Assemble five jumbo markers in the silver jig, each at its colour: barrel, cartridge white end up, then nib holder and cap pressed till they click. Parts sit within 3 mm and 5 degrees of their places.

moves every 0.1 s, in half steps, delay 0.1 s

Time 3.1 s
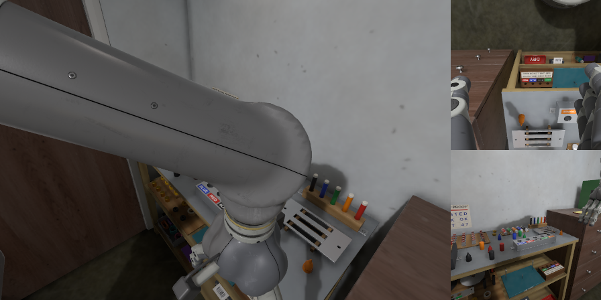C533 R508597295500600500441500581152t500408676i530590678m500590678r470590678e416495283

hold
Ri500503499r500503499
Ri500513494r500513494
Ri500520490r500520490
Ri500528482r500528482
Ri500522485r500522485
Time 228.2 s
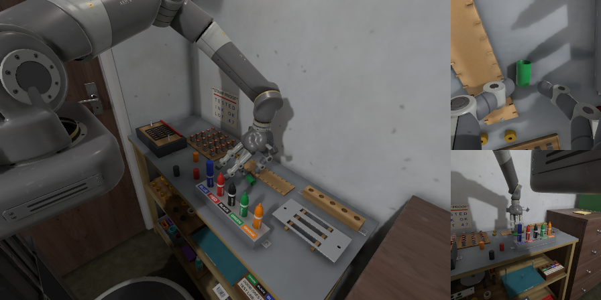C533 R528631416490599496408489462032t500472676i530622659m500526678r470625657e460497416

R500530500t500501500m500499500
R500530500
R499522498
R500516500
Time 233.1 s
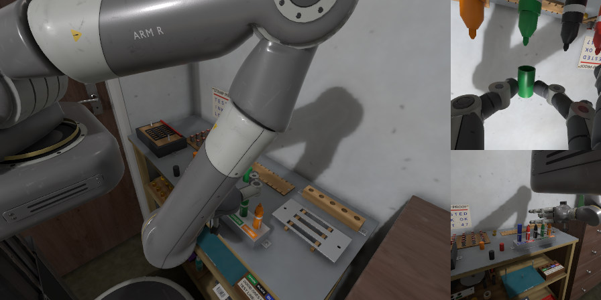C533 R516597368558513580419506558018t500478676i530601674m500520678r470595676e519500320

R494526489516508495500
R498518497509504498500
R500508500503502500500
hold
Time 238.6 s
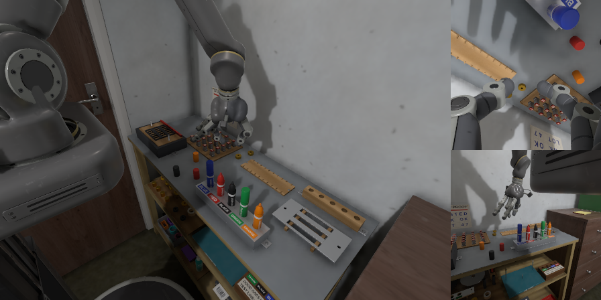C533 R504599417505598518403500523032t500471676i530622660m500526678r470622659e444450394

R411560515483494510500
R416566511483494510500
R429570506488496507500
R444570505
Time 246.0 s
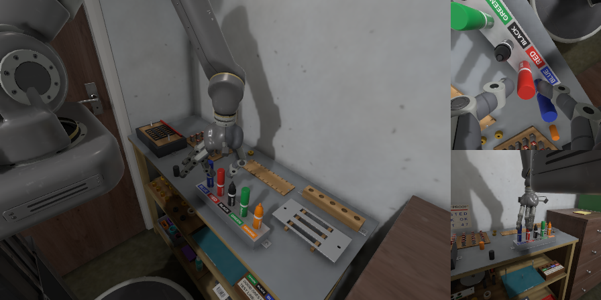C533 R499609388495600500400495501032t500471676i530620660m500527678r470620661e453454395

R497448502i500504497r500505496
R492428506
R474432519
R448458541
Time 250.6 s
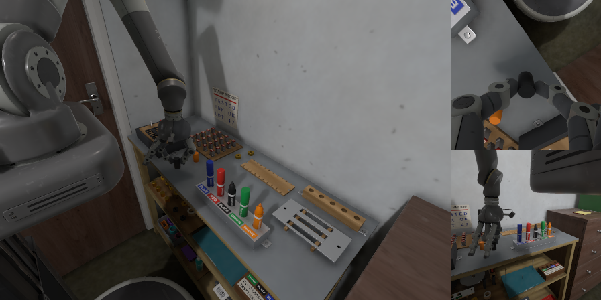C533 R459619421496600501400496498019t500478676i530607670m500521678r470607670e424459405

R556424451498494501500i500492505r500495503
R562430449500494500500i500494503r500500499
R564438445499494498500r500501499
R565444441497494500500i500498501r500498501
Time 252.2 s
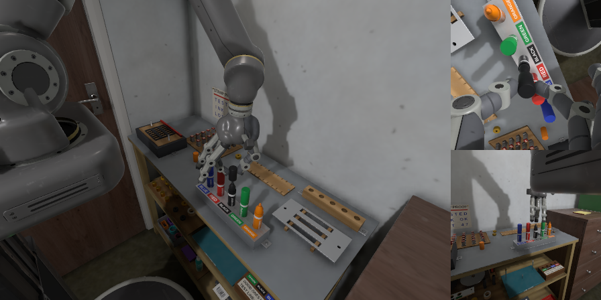C533 R508599378495600499402495483019t500478676i530594677m500521678r470596676e455449388

R500500500500500500500
hold
hold
R500508500
R500518500
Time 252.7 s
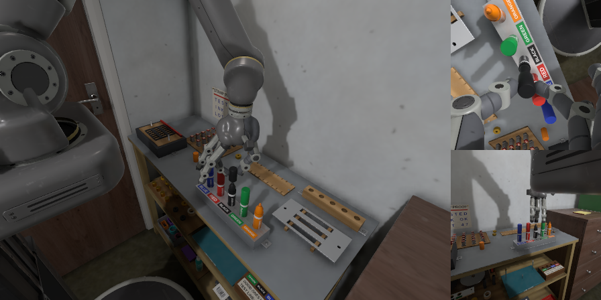C533 R508599378495600499402495483019t500478676i530594677m500521678r470596676e456449388

R500526500
R500530500
R500530500
R500526500
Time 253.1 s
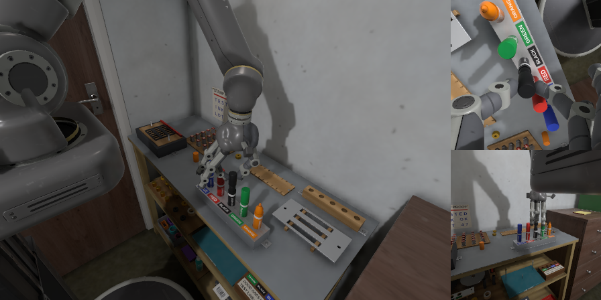C533 R508605378495600499402495483019t500478676i530594677m500521678r470596676e460453390

R500520500
R500514500
R500506500
hold
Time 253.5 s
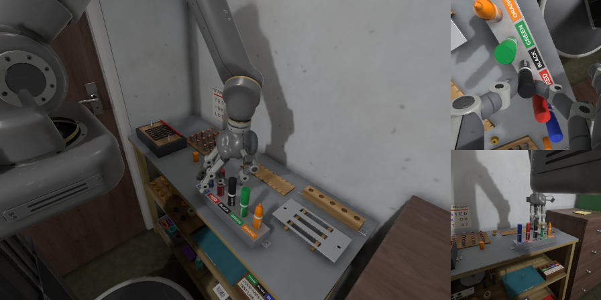C533 R508609378495600499402495483019t500478676i530594677m500521677r470596676e462455391

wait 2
Rt500506498m500491497
Rt500499500m500499500
R500502500t500498500m500501500
Rt500497500m500502500
Rt500496500m500504500
Rt500496500m500504500
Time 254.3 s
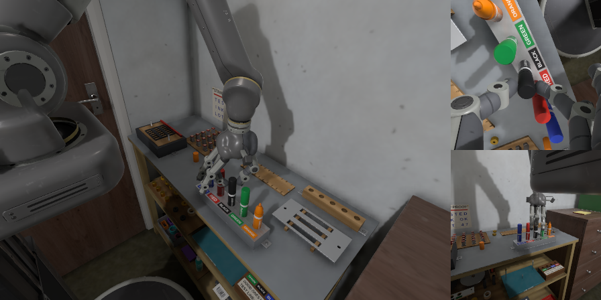C533 R508610378495600499402495483024t500476676i530594677m500523678r470596676e463456391

Rt500496500i500506497m500503500r500505497
Ri500517491m500501500r500516491
R500488500i500523486r500517490
R500470500i500521486r500516490
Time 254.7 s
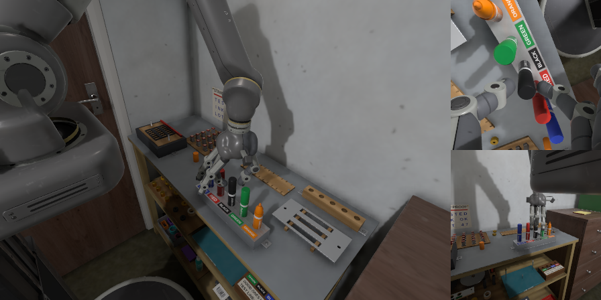C533 R508609378495600499402495483031t500472676i530604672m500526678r470605671e462455391

R494452512i500514490r500514489
R482442533i500509493r500511491
R470452557i500505496r500508493
R461478577
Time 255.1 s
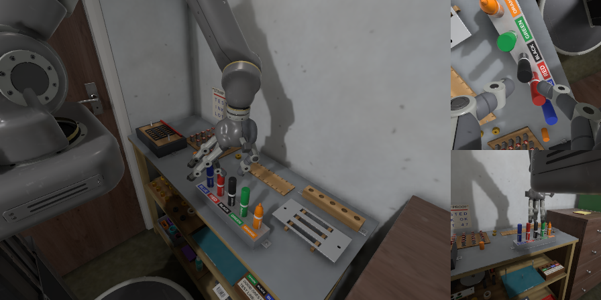C533 R506598383496600500401496483031t500472676i530623659m500526678r470621660e450448389

R455500589i500501499
R453514590m500501500r500501499
R453522588
R455528586
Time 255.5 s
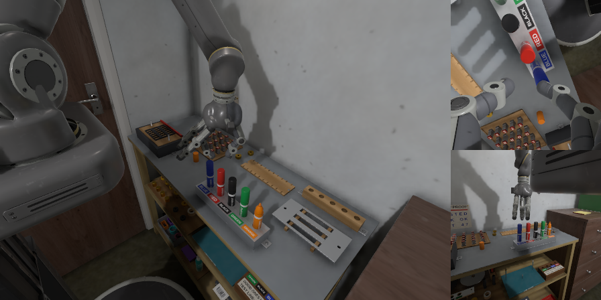C533 R496599402495600499401495483031t500472676i530623658m500526678r470624657e440451396

R457532585i500502498r500501500
R458536584
R458540584
R459542581
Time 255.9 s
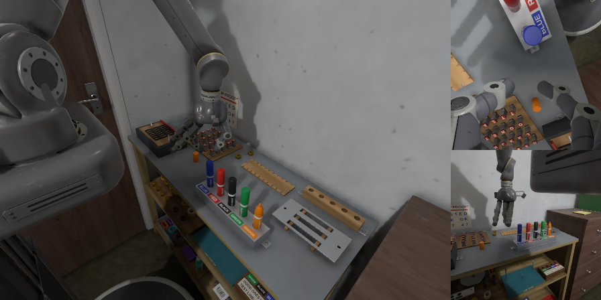C533 R486607421495600498401495484032t500472676i530623659m500527678r470625656e433459404

R457544580i500503497
R459548578
R463550573
R469548566
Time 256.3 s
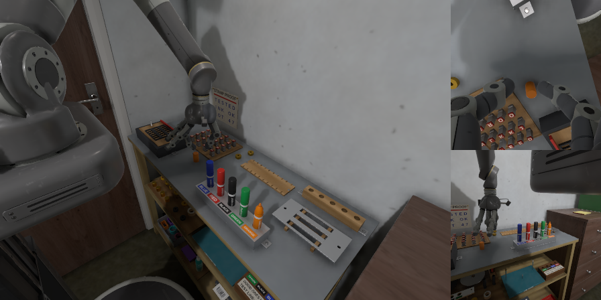C533 R476617439495600498401495483032t500472676i530623659m500527678r470625657e427471413

R476542551
R484534529
R492522513
R498508504
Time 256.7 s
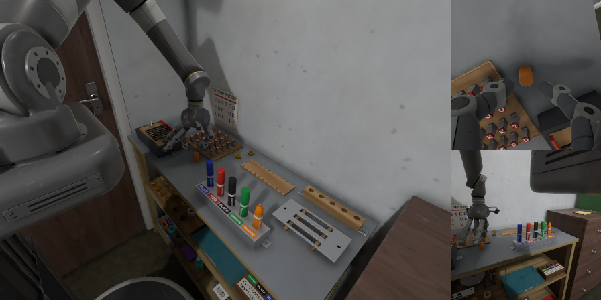C533 R471626449495600498401495483032t500472676i530622659m500527678r470625657e425478417

hold
hold
hold
R500512500
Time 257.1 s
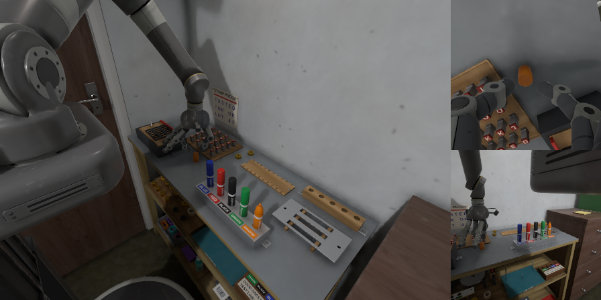C533 R471626449495600499402495483032t500472676i530622659m500527678r470625657e426478417

R500526500
R500530500
R499528498
R499522498
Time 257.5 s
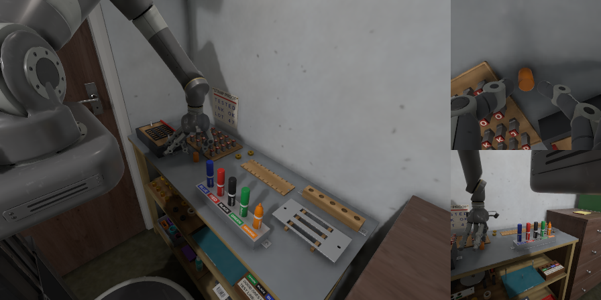C533 R471631449495600499401495483032t500472676i530622659m500527678r470625657e427482418

R500516500
R501508502
hold
hold
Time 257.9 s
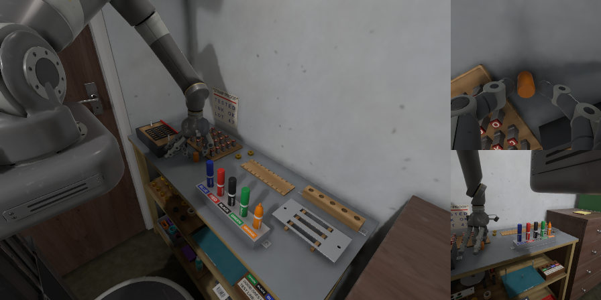C533 R471635449495600499402495483032t500472676i530622659m500527678r470625657e427484419

Rt500504500i500502498m500496500
Rt500505500m500495500
Rt500505500
Rt500505500m500495500
Rt500505500m500495500
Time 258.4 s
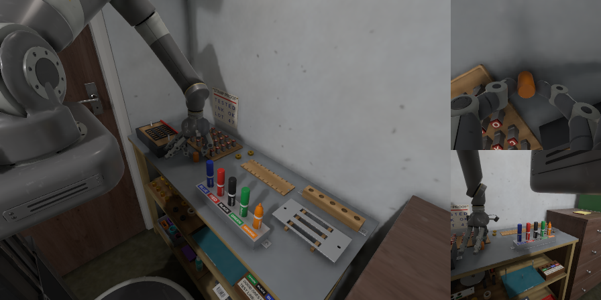C533 R471635449495600499402495483024t500476676i530621660m500523678r470625657e428484419

Rt500501500m500499500
Rt500504498i500502498m500493497r500498501
Rt500508497i500498501m500486495r500495505
R500498500t500511495i500494505m500482493r500493506
R500484500t500511496i500493506r500492506
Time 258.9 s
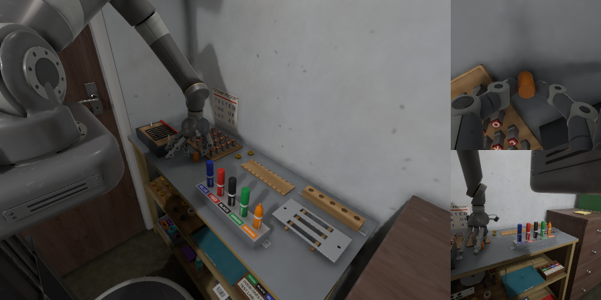C533 R471635449495600499402495483019t500478676i530616664m500520678r470621660e427484419

R502468496t500512496i500494504r500492506
R506446488i500495504r500492506
R512432479i500495503r500492505
R522426463t500511496i500494504r500492505
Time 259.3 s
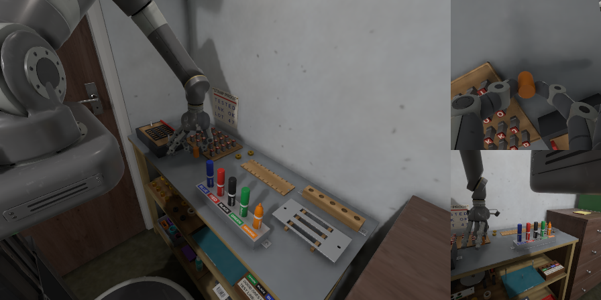C533 R473623447496600499402495483019t500478675i530610669m500520678r470611668e426475415

R530426447r500492505
R539432436i500495503r500492505
R541444429i500497501r500492505
R545452424
